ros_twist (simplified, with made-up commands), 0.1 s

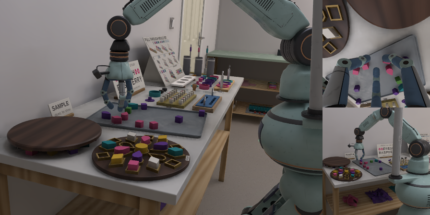R 498 277 83, -1 0 -100, 71 -70 -1, 32, tips 0 -24 146, 21 12 147, -21 12 146. Base. Camera -58 1112 365, 41 -87 -27, -89 -44 5

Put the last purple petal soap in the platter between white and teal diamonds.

twist: {linear: {x: 0.193, y: -0.116, z: -0.029}, angular: {x: -0.04, y: -0.03, z: -0.58}}
gripper: {position: 0.033}
thumb: {thumb_x: 0.000, thumb_y: 0.000, thumb_z: 0.000}
index: {index_x: 0.000, index_y: 0.000, index_z: 0.000}
middle: {middle_x: 0.000, middle_y: 0.000, middle_z: 0.000}
cmd_vel: {linear: {x: 0.000, y: 0.000}, angular: {z: 0.00}}
